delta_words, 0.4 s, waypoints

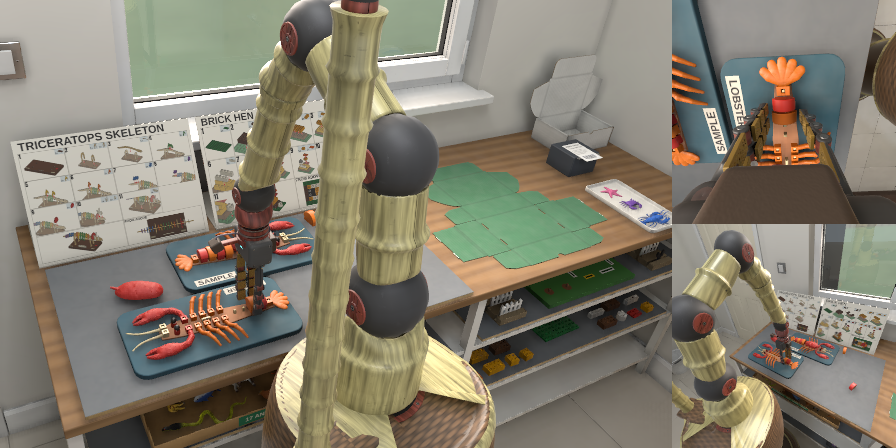R -102 943 1080, 0 100 0, 48 0 -88, 50. Base. Camera 1000, 5 56 83, 100 -9 0

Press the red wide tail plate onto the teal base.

R up 14 tipaway 0 B500500500
